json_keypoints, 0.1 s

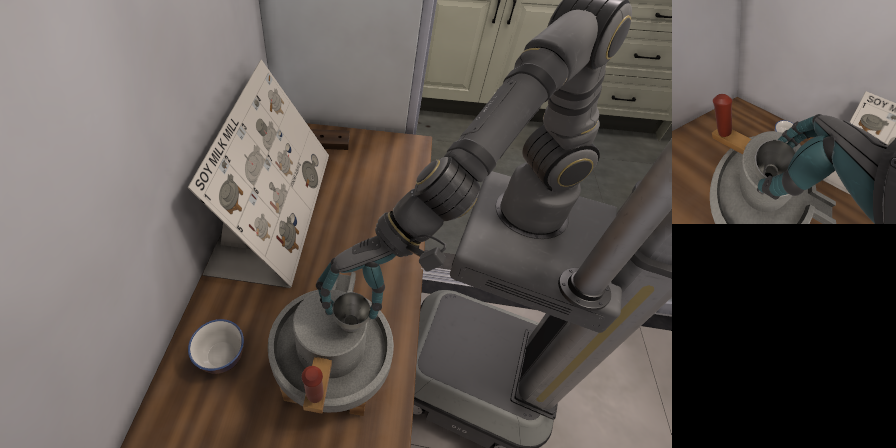R 282 458 212, -13 43 -89, 97 26 -1, 48, tips 13 7 105, 20 68 106, 5 68 105. Base. Camera 157 753 761, 29 -59 -75, -90 -43 -1
{"arm": {"points": [296.6, 405.8, 318.6, 248.6, 449.0, 211.8, 314.6, 466.7, 211.2], "thumb": [13.1, 6.8, 104.9], "index": [19.7, 67.7, 105.6], "middle": [5.1, 67.9, 105.2]}, "base": [0.0, 0.0, 0.000]}

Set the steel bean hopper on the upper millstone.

{"arm": {"points": [296.7, 405.5, 318.8, 255.7, 450.5, 211.9, 307.7, 464.5, 211.4], "thumb": [12.7, 13.3, 104.7], "index": [20.1, 65.5, 105.4], "middle": [5.2, 65.1, 105.0]}, "base": [0.1, -0.1, 0.000]}
